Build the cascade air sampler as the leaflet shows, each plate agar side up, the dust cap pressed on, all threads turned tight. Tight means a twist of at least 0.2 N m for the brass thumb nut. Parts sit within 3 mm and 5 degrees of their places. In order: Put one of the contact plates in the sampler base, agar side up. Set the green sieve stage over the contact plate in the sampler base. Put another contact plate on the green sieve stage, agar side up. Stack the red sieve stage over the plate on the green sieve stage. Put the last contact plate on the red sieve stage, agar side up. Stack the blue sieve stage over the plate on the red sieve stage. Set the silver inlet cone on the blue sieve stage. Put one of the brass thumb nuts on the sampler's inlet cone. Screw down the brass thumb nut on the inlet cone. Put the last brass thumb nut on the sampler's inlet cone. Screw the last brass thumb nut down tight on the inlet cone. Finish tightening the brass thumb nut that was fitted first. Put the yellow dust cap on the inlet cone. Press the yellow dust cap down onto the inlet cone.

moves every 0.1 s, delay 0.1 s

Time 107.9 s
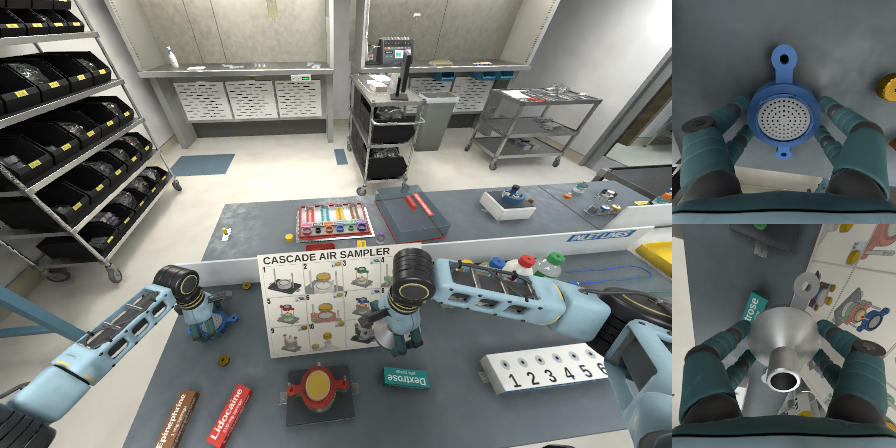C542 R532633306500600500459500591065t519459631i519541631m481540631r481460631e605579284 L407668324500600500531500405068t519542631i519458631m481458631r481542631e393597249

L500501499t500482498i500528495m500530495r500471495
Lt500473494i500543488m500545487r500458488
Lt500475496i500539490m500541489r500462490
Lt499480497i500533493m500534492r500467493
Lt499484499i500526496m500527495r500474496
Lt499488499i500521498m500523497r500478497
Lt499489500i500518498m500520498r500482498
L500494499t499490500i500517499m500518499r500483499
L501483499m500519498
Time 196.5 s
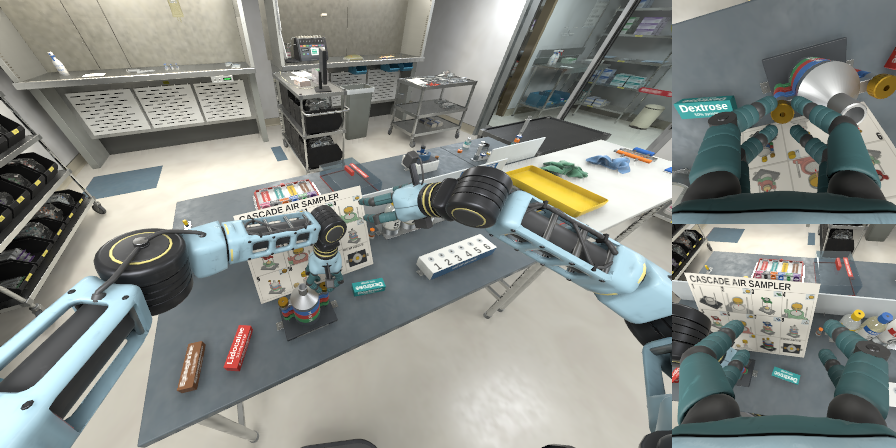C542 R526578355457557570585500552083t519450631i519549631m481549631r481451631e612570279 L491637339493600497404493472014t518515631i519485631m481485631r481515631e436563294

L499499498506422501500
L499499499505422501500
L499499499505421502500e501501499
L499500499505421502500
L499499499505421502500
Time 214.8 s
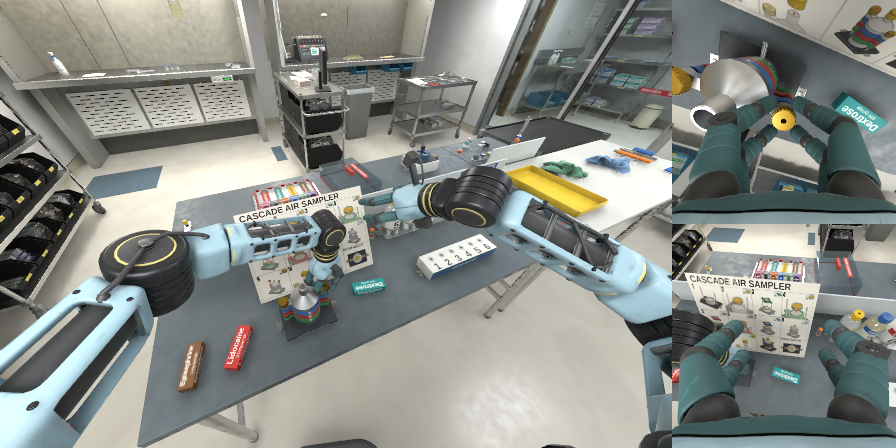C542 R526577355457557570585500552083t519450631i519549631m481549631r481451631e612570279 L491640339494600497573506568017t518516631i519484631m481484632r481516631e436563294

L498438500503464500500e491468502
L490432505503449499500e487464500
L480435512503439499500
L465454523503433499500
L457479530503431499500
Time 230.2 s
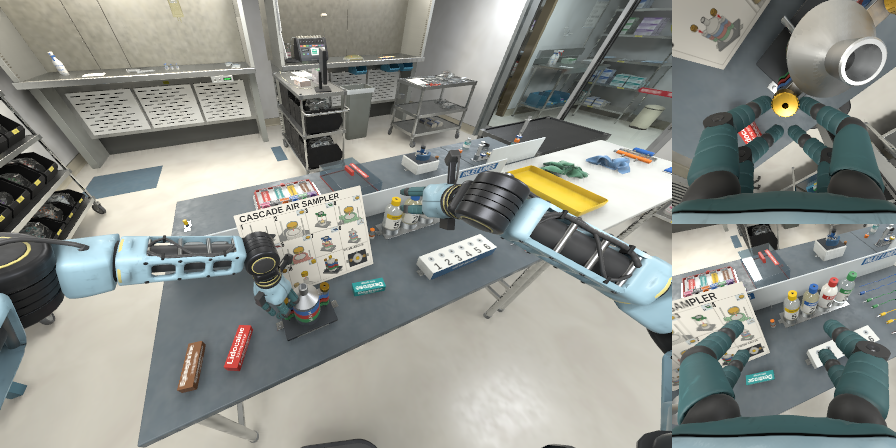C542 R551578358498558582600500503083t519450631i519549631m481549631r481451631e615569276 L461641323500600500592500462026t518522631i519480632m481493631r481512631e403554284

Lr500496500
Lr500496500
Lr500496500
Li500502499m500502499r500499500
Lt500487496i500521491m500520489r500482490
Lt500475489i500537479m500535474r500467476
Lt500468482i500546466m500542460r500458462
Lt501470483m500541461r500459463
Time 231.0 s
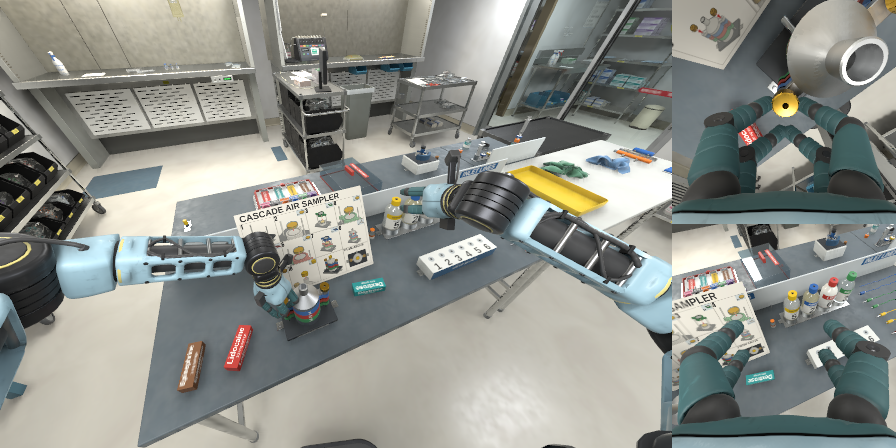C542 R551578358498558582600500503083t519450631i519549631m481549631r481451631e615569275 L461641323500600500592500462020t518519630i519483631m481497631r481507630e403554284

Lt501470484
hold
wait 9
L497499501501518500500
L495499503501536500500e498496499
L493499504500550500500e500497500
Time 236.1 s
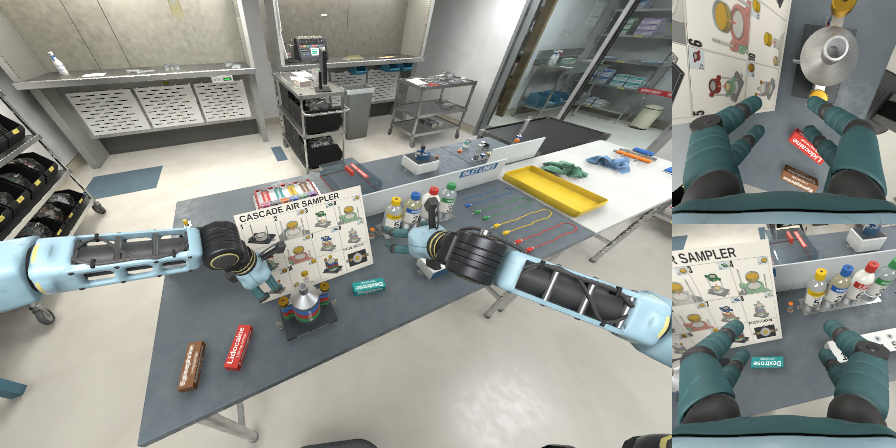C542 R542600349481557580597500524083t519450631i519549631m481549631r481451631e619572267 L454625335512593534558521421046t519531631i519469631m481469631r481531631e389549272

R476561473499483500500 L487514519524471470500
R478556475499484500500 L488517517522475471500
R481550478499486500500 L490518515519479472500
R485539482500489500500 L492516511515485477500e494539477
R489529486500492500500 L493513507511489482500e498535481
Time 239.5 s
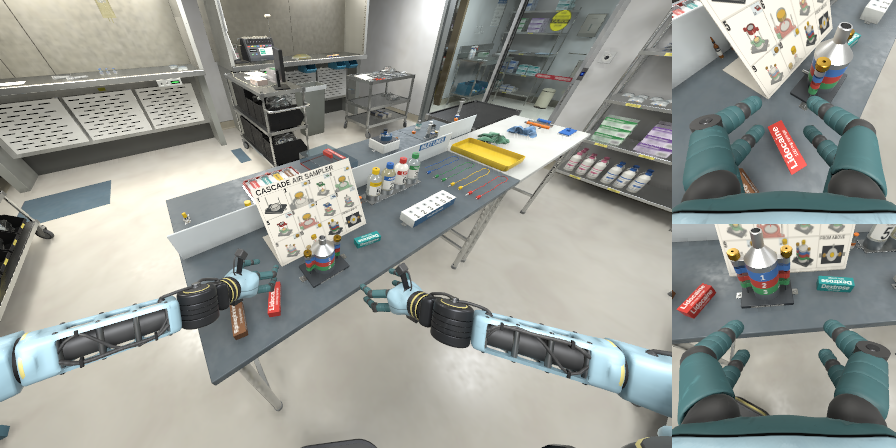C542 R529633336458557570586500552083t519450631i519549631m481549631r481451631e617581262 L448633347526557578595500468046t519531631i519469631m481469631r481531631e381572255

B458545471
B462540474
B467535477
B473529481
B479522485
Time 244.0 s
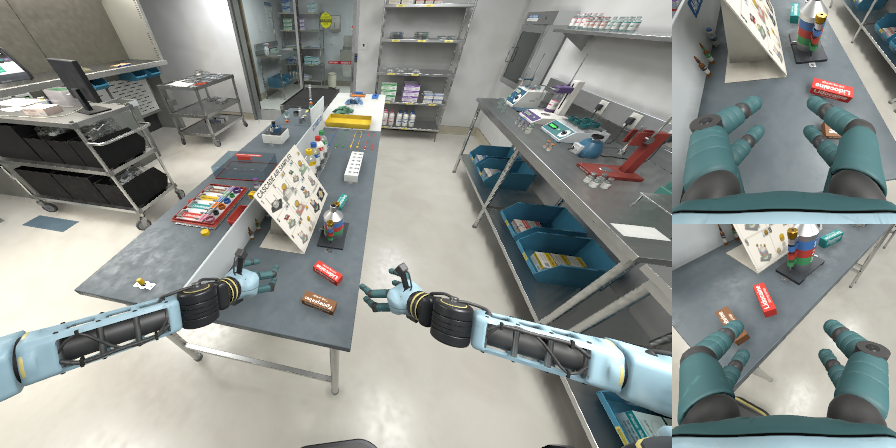C542 R529633336458557570586500552083t519450631i519549631m481549631r481451631e617581263 L448633347526557578595500468046t519531631i519469631m481469631r481531631e382572256

B502573451
B502572451
B502571453
B502569454
B502567455
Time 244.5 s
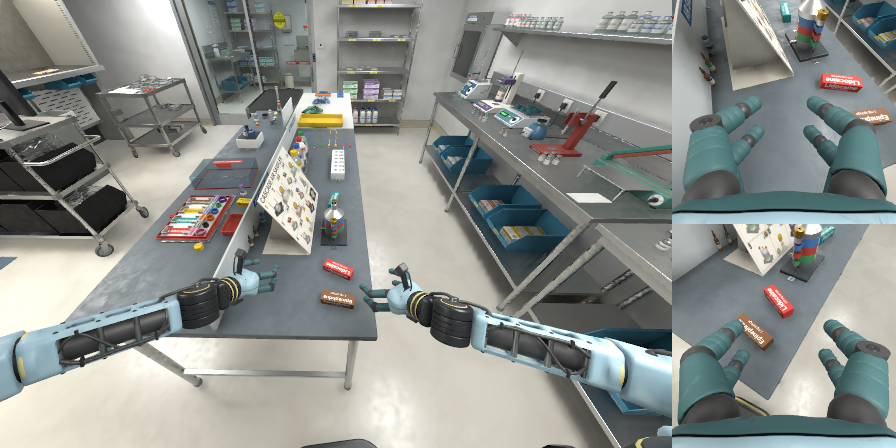C542 R529633336458557570586500551083t519450631i519549631m481549631r481451631e617581263 L448633347526557578595500468046t519531631i519469631m481469631r481531631e382572256

B502565456
B501563458
B501559460
B501556462
B501554464
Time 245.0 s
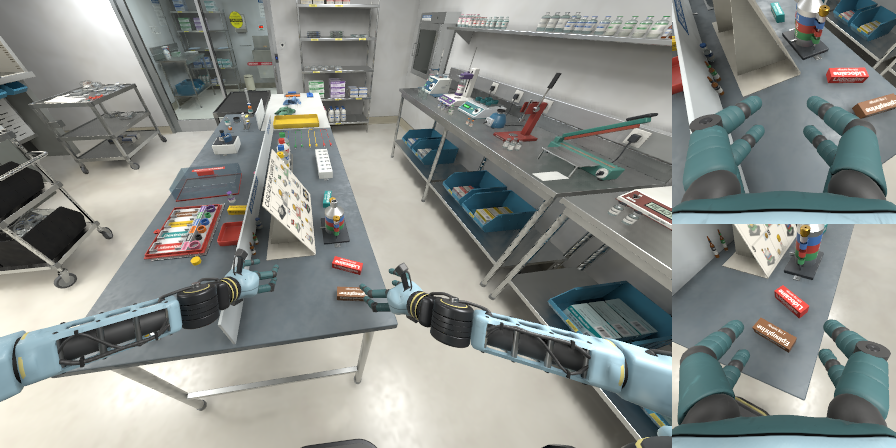C542 R530633336458558570586499551083t519450631i519549631m481549631r481451631e618581262 L448633347526557578595500468046t519531631i519469631m481469631r481531631e382572255

B500551467
B500547469
B500543471
B501539473
B501535476
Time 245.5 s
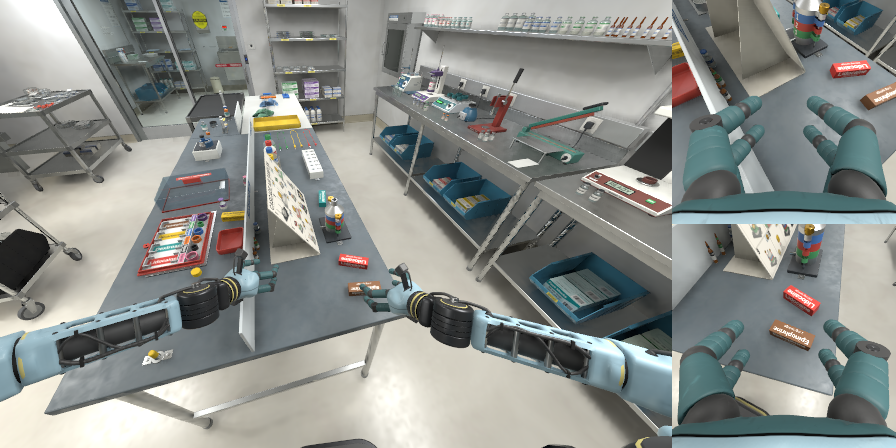C542 R530633336458558570586499551083t519450631i519549631m481549631r481451631e618581262 L448633347526557578595500468046t519531631i519469631m481469631r481531631e382572255

B500531480
B500526483
B500522485
B500518488
B499514491
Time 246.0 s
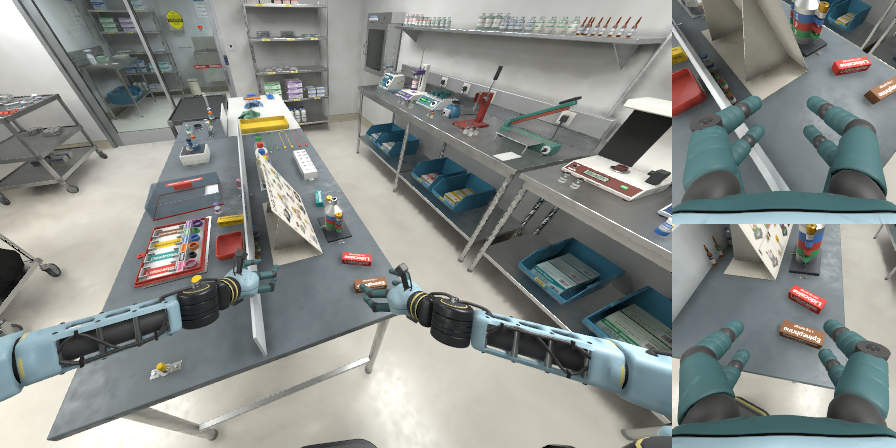C542 R530633336458558570586499551083t519450631i519549631m481549631r481451631e618581262 L448633347526557578595500468046t519531631i519469631m481469631r481531631e382572255

B500508494
B500504497
hold
hold
hold
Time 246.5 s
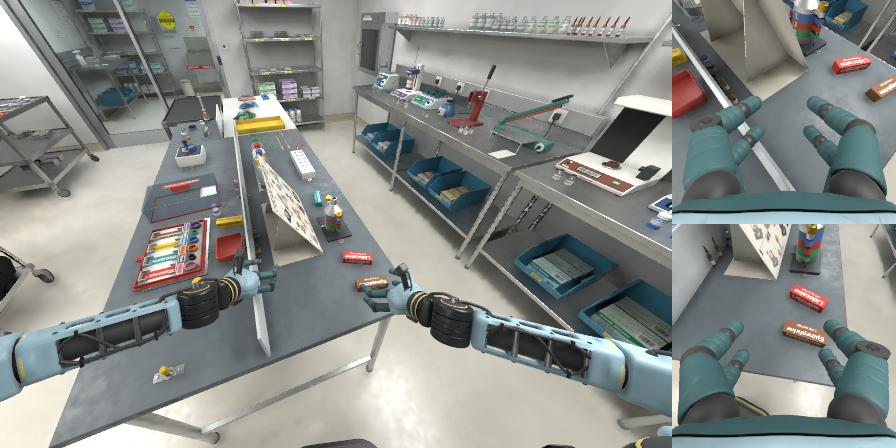C542 R529633336458558570586499551083t519450631i519549631m481549631r481451631e618581262 L448633347526557578595500468046t519531631i519469631m481469631r481531631e382572255

hold
hold
L489495500500497500500
L478490502500494500500e494499488
L462482505500490500500e491497481
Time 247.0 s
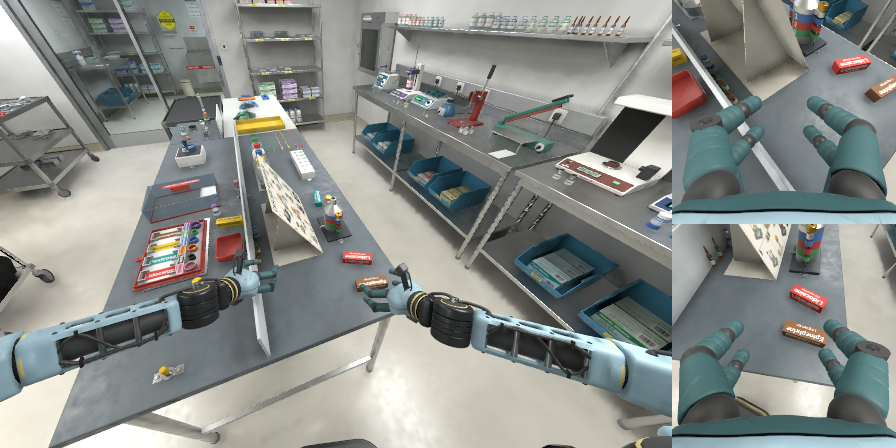C542 R529633336458558570586500551083t519450631i519549631m481549631r481451631e618581262 L447633347526557578595500468046t519531631i519469631m481469631r481531631e381572255

L449478506500486500500
L438475508500483500500
L431478509500480500500
L428489510500479500500
L427503510500477500500
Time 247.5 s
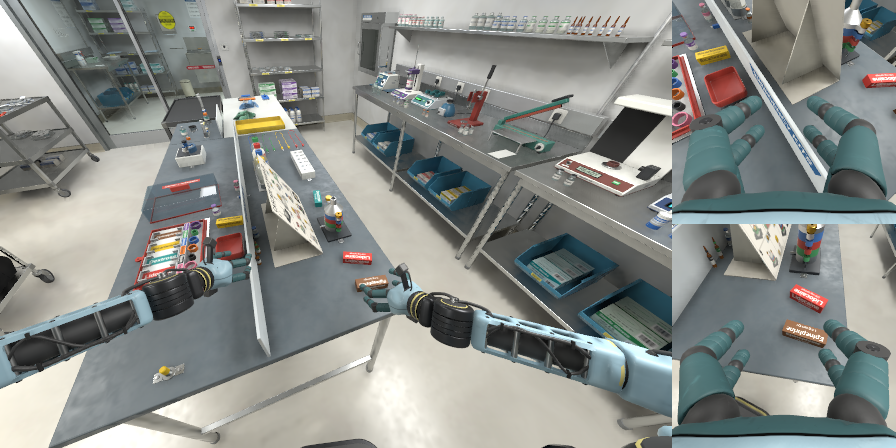C542 R529633336458557570586500552083t519450631i519549631m481549631r481451631e618581262 L426625349511557581599499487046t519531631i519469631m481469631r481531631e377568246

L431522509500478501500
L436537508500478501500e506521501
L441548508501479501500e511534503
L445553507500480501500e516544503
L450552506500481500500e519546502
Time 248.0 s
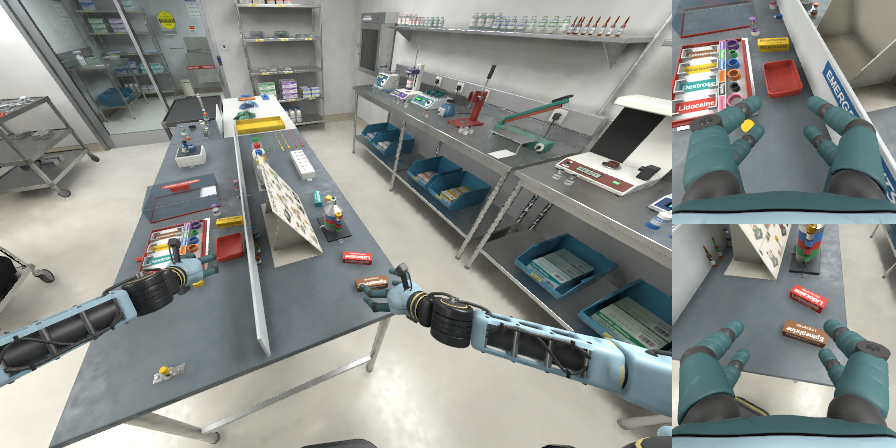C542 R529633336458558570586500551083t519450631i519549631m481549631r481451631e618581262 L398633354486557581598500518046t519531631i519469631m481469631r481531631e378572244

L456548504500483500500e522546502
L465539502500486500500e522540502
L474529501500490501500e519531502
L485518500500494501500
hold
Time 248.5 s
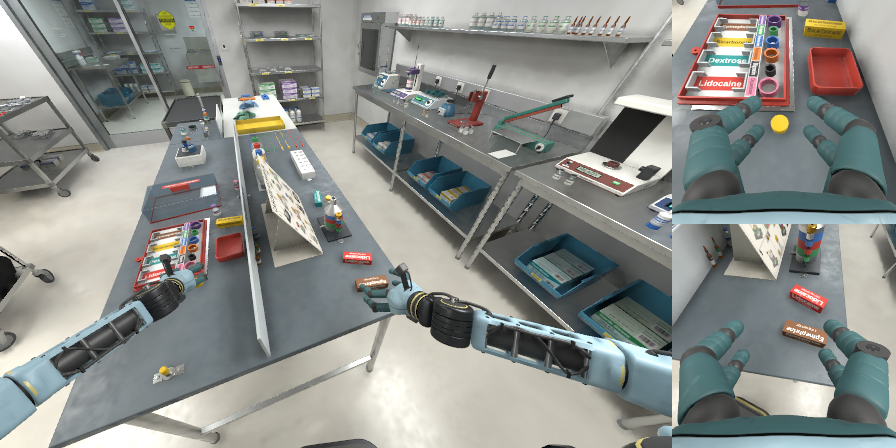C542 R529633336458558570586499551083t519450631i519549631m481549631r481451631e618581262 L379651356469558575592499539046t519531631i519469631m481469631r481531631e385588245

hold
hold
hold
hold
hold
L500508504
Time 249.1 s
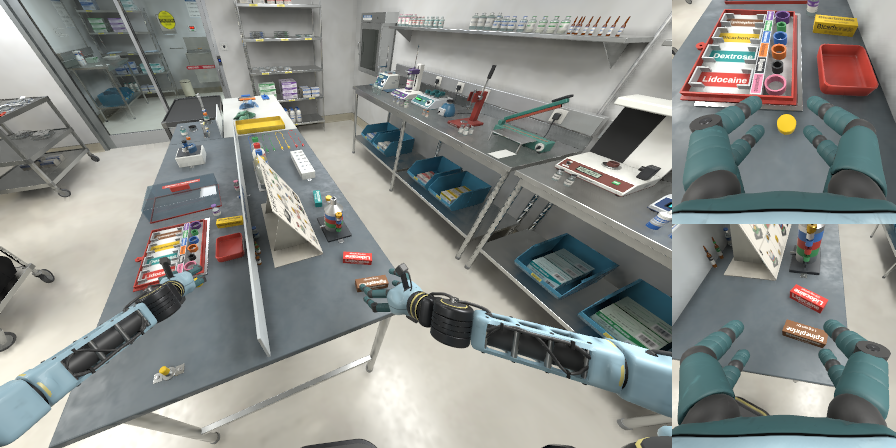C542 R529633336458558570586500551083t519450631i519549631m481549631r481451631e618581262 L378654356466558575591500541046t519531631i519469631m481469631r481531631e387591245

L499517510e517518510
L498525514501499500500e526525514
L497528515t500494500i500505500m500505500r500494500e530526516
L497525512t500490500r500490500e527520516
L498520508t500495500m500505500r500494500e522515513
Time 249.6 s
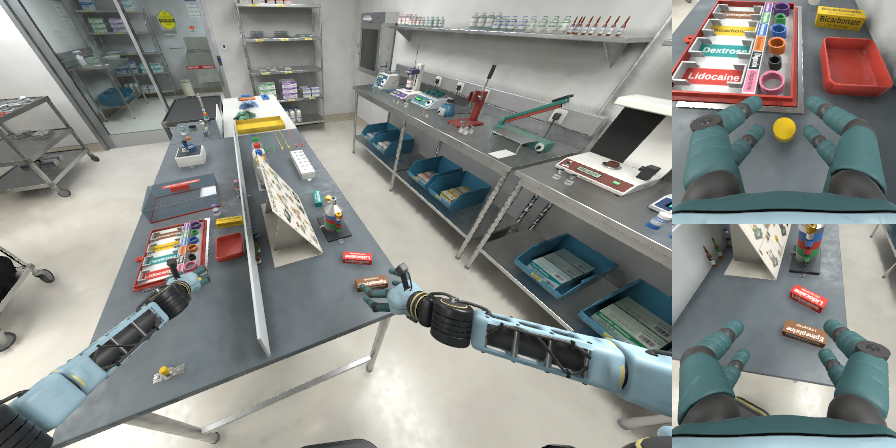C542 R529633336458558570586499551083t519450631i519549631m481549631r481451631e618581262 L377662360466557575591500542042t519529631i519471631m481471631r481529631e393597249

L499511504t500495500i500505500m500505500r500495500
L500505501t500497500i500505500m500505500r500497500
Li500505500m500505500
Lt500498499i500504499m500504499r500496499
Lt500495499i500507498m500508498r500491498
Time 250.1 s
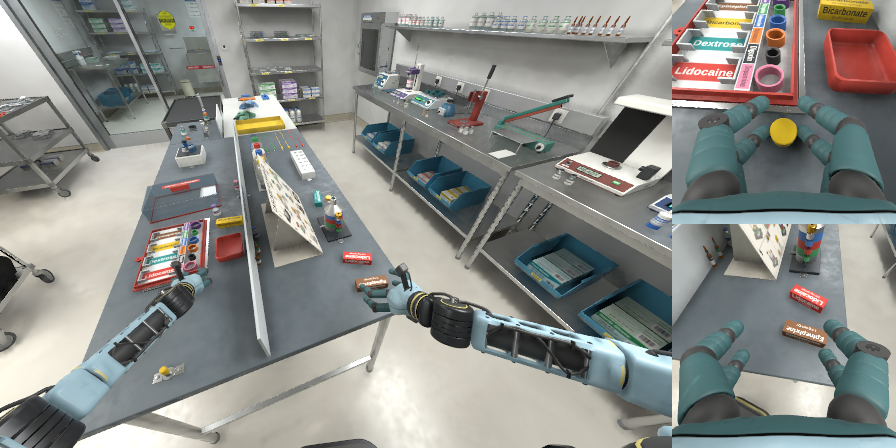C542 R529633336458557570586500551083t519450631i519549631m481549631r481451631e618581262 L376666362466557575591500542028t519521631i519478631m481477631r481523631e399601252

Lt500493498i500511497m500513496r500487496
Li500510497r500487496
Lt500504501i500496501m500501500r500500501
Lt500506502i500493503
Li500492503m500502501
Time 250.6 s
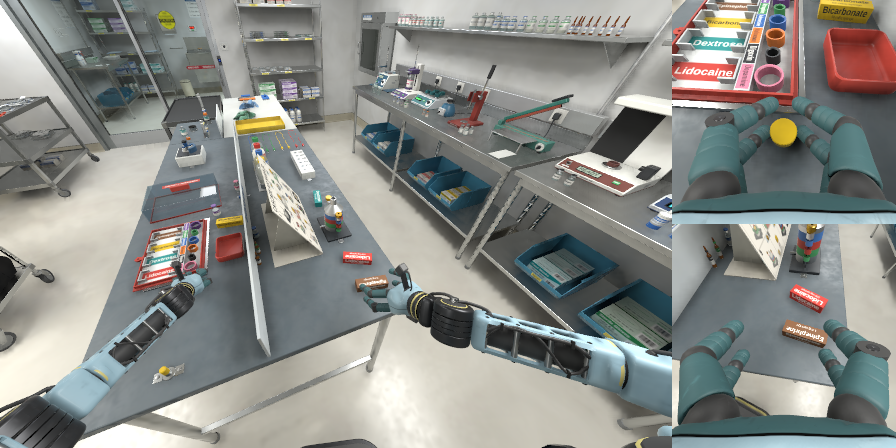C542 R529633336458558570586500551083t519450631i519549631m481549631r481451631e618581262 L376666362466557575591500542017t519517630i519485629m481477631r481522631e399601252

Lm500503500
L500494499r500497499
L501483499500501500500e494498494
L508471496499504502500m500503499r500496499e489497486
L520460490498510507500e484495477
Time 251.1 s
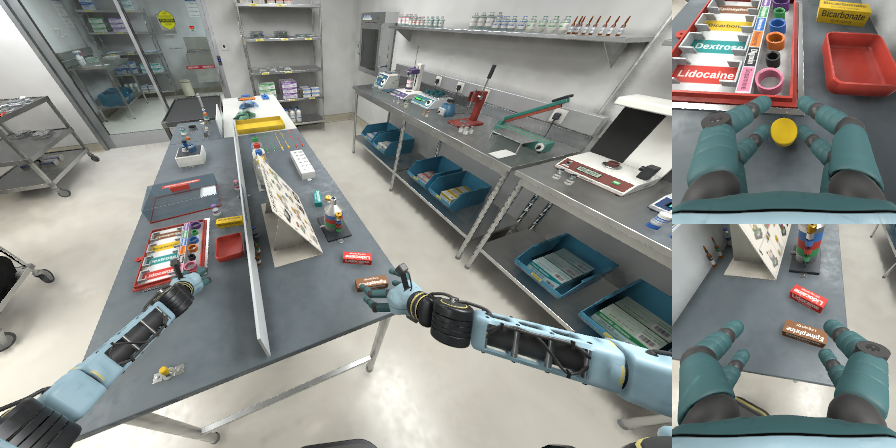C542 R529633336458558570586500552083t519450631i519549631m481549631r481451631e618581262 L376663362466557575591500542026t519521631i519479631m481478632r481523632e398600251

L534454484498516511500m500504499r500496499e477489472
L546451479498522515500e472481472
L553450476498525517500r500495499
L556450475498527518500m500505499
L557451474499528519500
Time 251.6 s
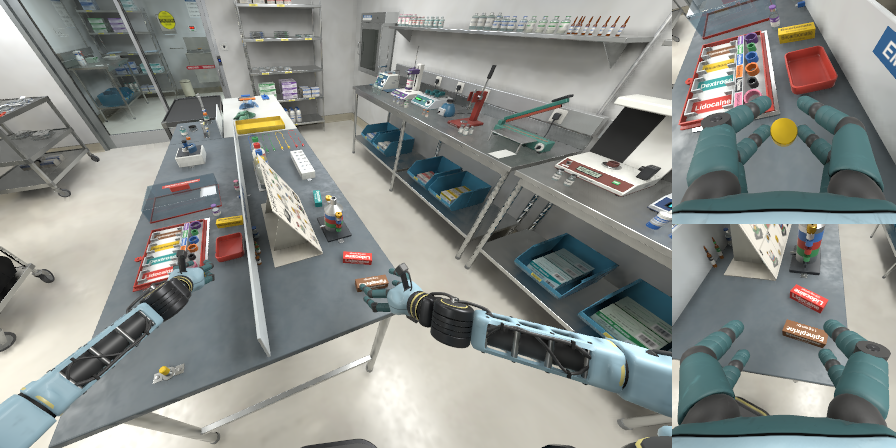C542 R529633336458557570586500552083t519450631i519549631m481549631r481451631e618581262 L392644356475554580597518518026t519521631i519479631m481478632r481523632e389595241

L557450475500528519500
L556452475500527519500r500494498
L552456477501524517500m500505498
L544462480501520514500
L534471485501516511500m500506498r500494498
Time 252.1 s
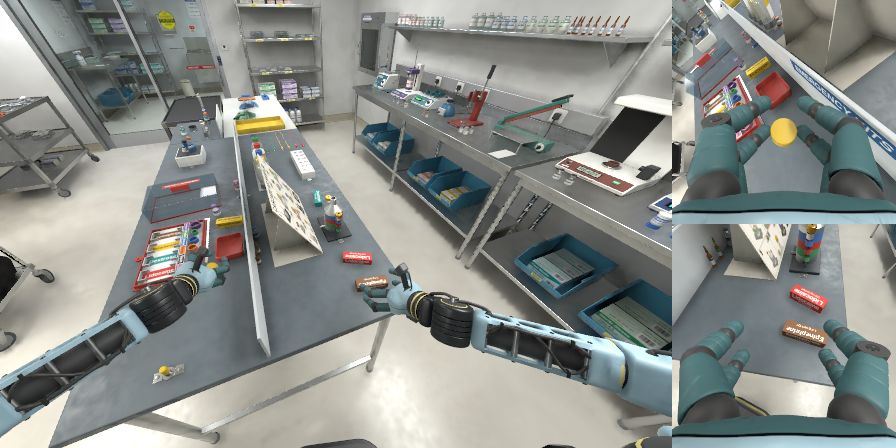C542 R529633336458557570586500552083t519450631i519549631m481549631r481451631e618581262 L415624347492551586589542483026t519521631i519479631m481478631r481522631e380583235

L523479489501512508500
hold
L505495497
Lm500507499
Lr500493499
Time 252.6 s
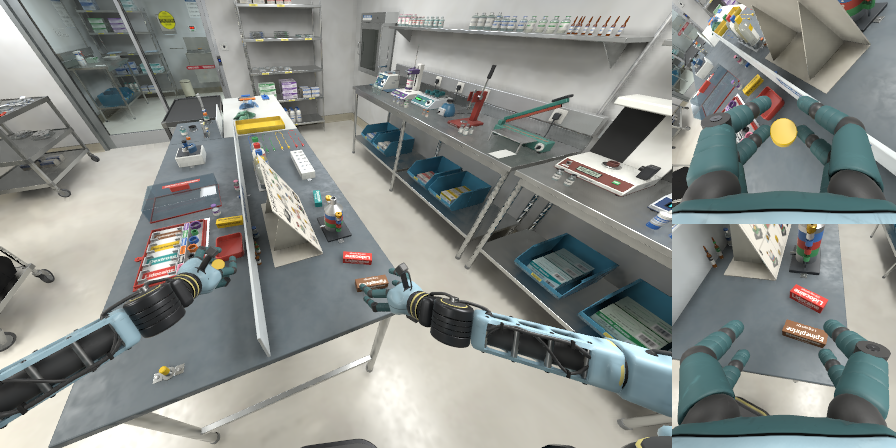C542 R529633336458557570586500551083t519450631i519549631m481549631r481451631e618581262 L422618344499550587582550472026t519521631i519479631m481478631r481522631e378579235

hold
Lr500493498
Lm500508498 B503495494
B508485480
Lr500492498 B515471463
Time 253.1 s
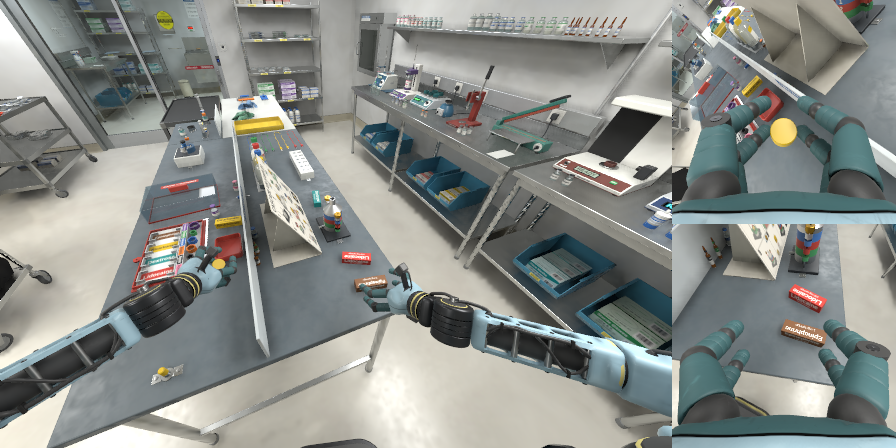C542 R530633336458557570586499551083t519450631i519549631m481549631r481451631e618581263 L423618344499549587582550472026t519521631i519479631m481478632r481522631e379579234

L506499502 B520458447
Lm500508497 B524449437
Lm500509497 B526445431
B526447433
B523452439
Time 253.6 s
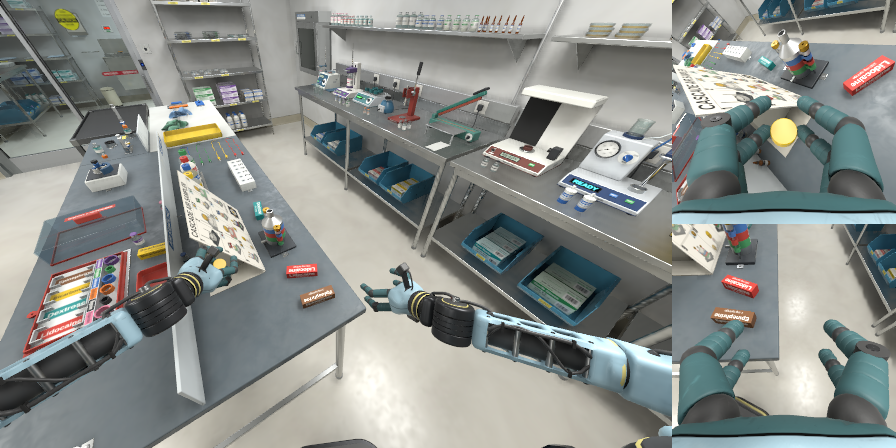C542 R530633336458558570586500551083t519450631i519549631m481549631r481451631e613580262 L423618344499550587582550472026t519521631i519479631m481478631r481522631e375580229

Lr500491498 B518462452
B512475468
B505490486
hold
Lr500490497
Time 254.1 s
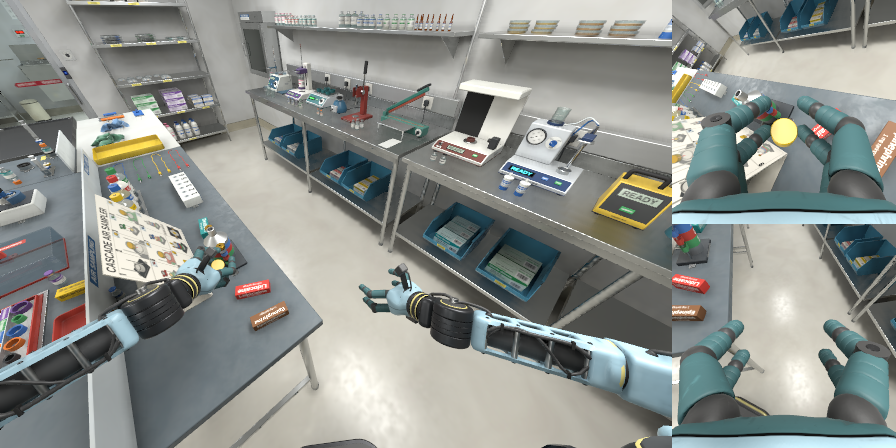C542 R528633335458557570586500552083t519450631i519549631m481549631r481451631e615581261 L421618343499550587582551472026t519521631i519479631m481479631r481522631e376578233

hold
Lm500509498
Lr500490497
hold
Lr500490497
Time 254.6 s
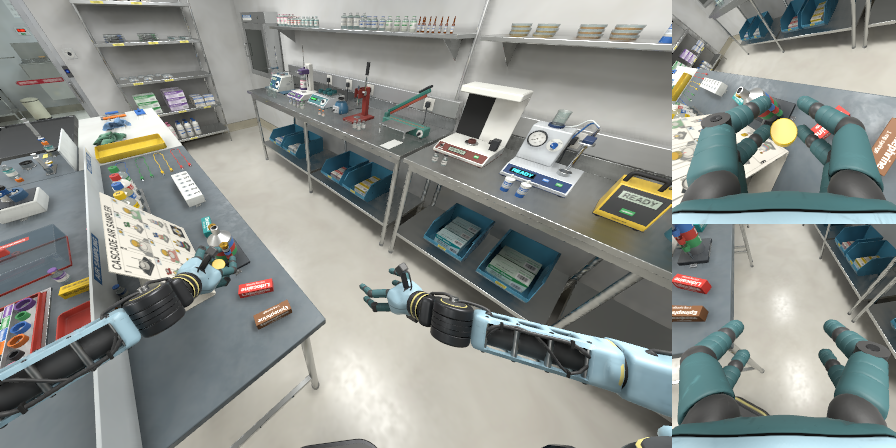C542 R529633336458558570586500551083t519450631i519549631m481549631r481451631e617581262 L422618344499550587582550472026t519521631i519479631m481478631r481522631e378579234

hold
Lm500510497
Lr500489497
hold
hold
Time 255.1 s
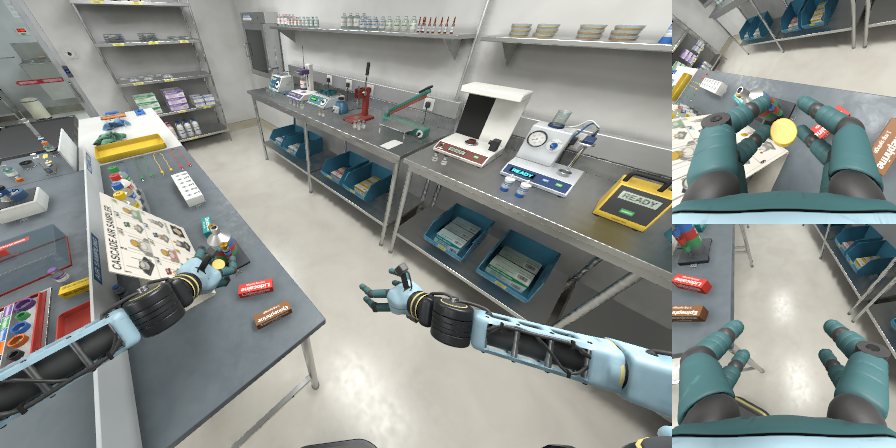C542 R529633336458558570586499551083t519450631i519549631m481549631r481451631e618581262 L422618344499550587582550472026t519521631i519479631m481478631r481522631e378579235

hold
Lm500511497
L497499503500497498500
L492499511499493494500
L484499523499486489500
L475499535498479483500
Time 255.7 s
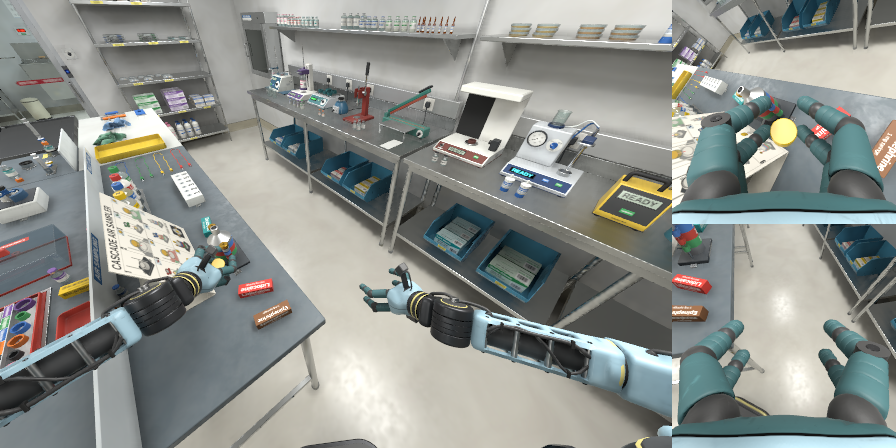C542 R529633336458557570586499551083t519450631i519549631m481549631r481451631e618581262 L422618345498550587584548474026t519521631i519479631m481478631r481522631e379580235

L469500545499473479500
L464499552500468475500
L463499553501467475500r500488497e532526543
L465499549501468477500e532519543
L472499540501473481500m500512496r500488496e529512539
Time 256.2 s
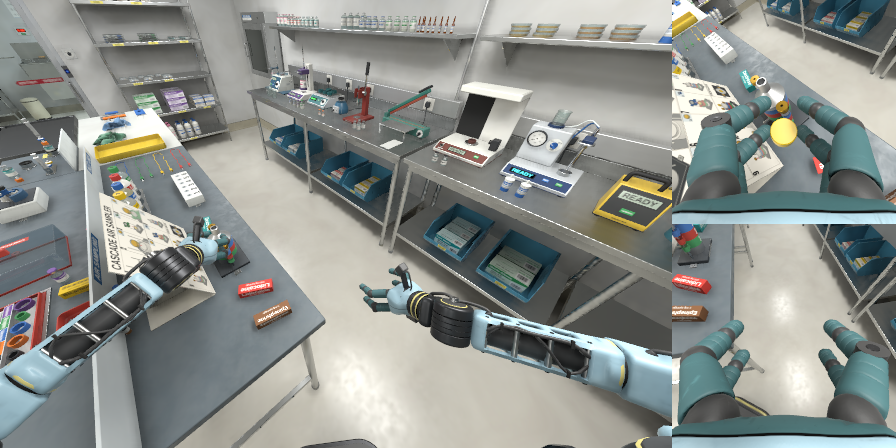C542 R529633336458558570586499551083t519450631i519549631m481549631r481451631e618581262 L408618363482554582597521507026t519521631i519479631m481478631r481522631e387591247

L479499530502479485500e525508531
L486498520502485490500e518504521
hold
hold
L499499500
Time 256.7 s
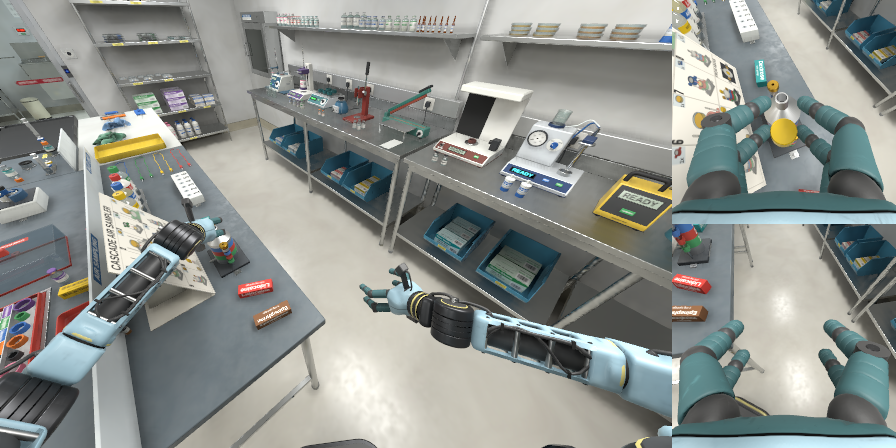C542 R529633336458558570586500551083t519450631i519549631m481549631r481451631e618581262 L399618375471558576594501535026t519521631i519479631m481478631r481522631e396594259

Lm500512496
hold
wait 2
L495502510r500487496
L490505522
L485509534m500513496
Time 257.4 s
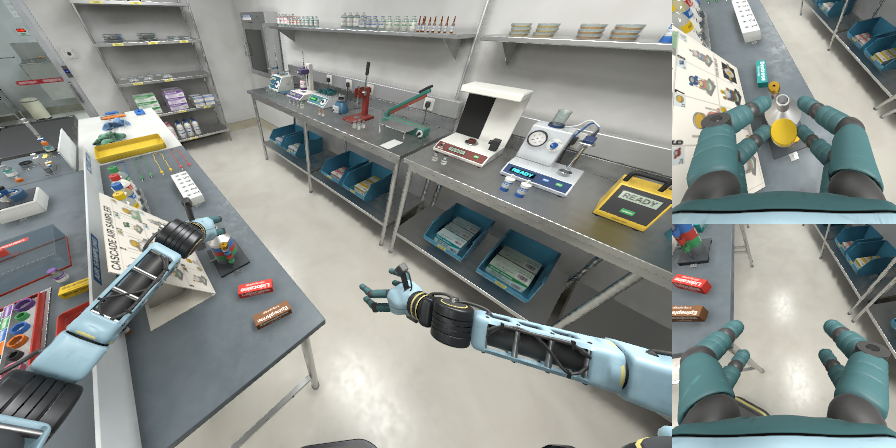C542 R529633336458557570586500551083t519450631i519549631m481549631r481451631e618581262 L399618376470557576593500536026t519521631i519479631m481479631r481522631e397594260

L484511539
L486512534
L490512525
L494511513501500500500
L497510504
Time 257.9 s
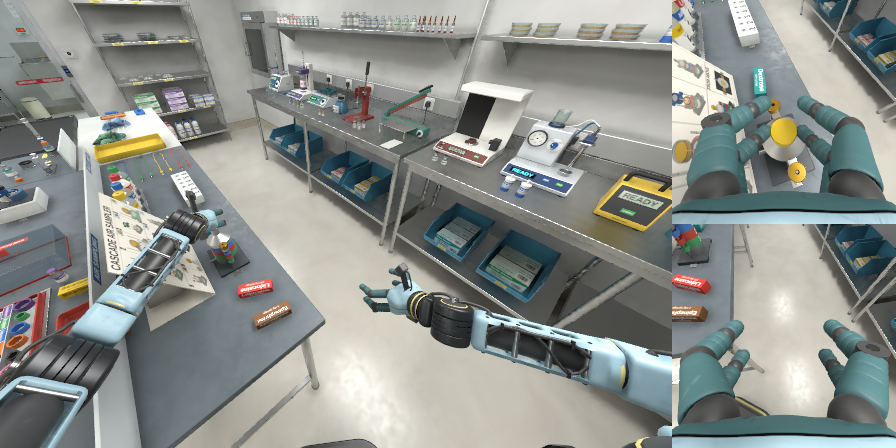C542 R529633336458558570586500551083t519450631i519549631m481549631r481451631e618581262 L393623390471558576593500536026t519521631i519479631m481479631r481522631e405591271

L499510500
L500509499t500506500i500494500m500507497r500493497
L500507499t500508500i500492500m500503498r500496497
Lm500502498r500497497
Lm500501499r500498498
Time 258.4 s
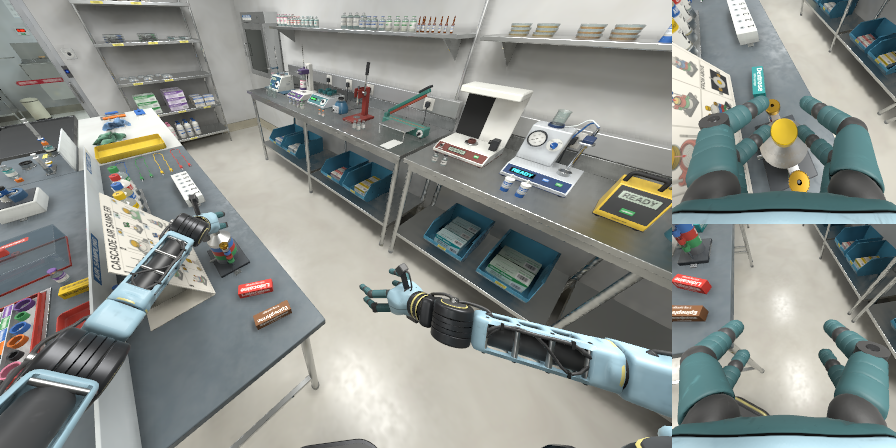C542 R529633336458557570586500551083t519450631i519549631m481549631r481451631e617581262 L392627392471557577593500536034t519526631i519475631m481478631r481522631e407591273

Lm500500499r500499499
L500499498m500499500r500500499
Lm500498500r500501500
Lm500497500r500502500
Lm500496501r500503501
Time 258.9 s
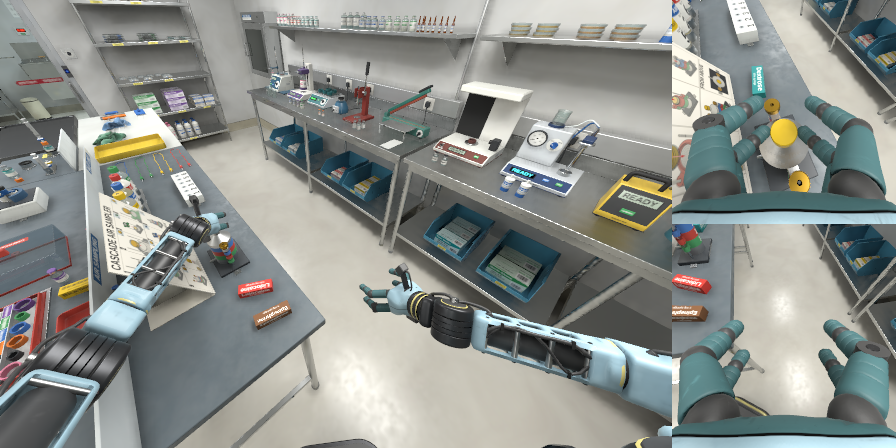C542 R529633336458557570586500551083t519450631i519549631m481549631r481451631e618581262 L392628392471557577593500536042t519529631i519471631m481476630r481523629e407591272

Lm500496501r500504501
Lr500504502
hold
Lm500498500r500502501
L500497499
L500494499m500499500
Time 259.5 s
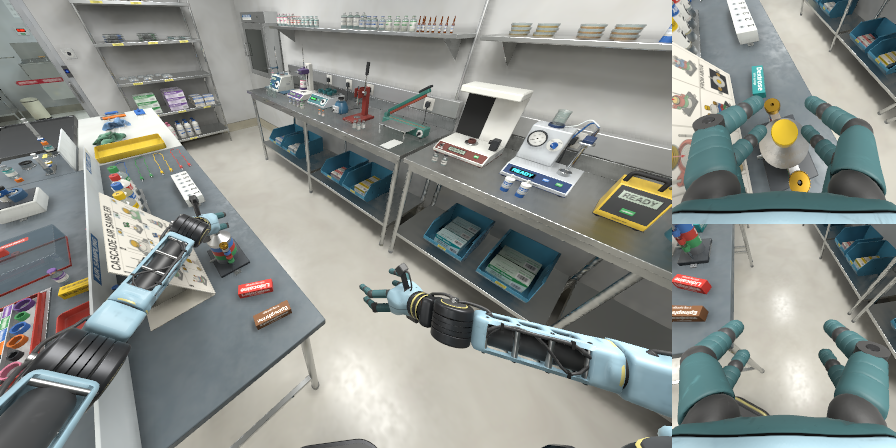C542 R529633336458558570586500551083t519450631i519549631m481549631r481451631e618581262 L392628391470557577593500536042t519529631i519471631m481472631r481528631e407591272

L500490499
L500489498
L500490498
hold
hold
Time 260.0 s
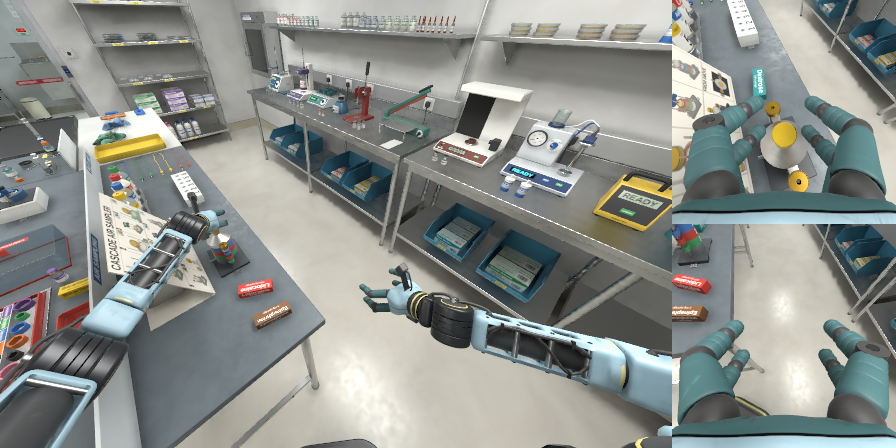C542 R529633336458557570586500551083t519450631i519549631m481549631r481451631e618581262 L392625391471557577593500536042t519529631i519471631m481471631r481529631e406591272

hold
L500499499t500495500i500505500m500505500r500495500
hold
Lt500495500i500505500r500495500
Lt500495500i500506500m500505500r500494500
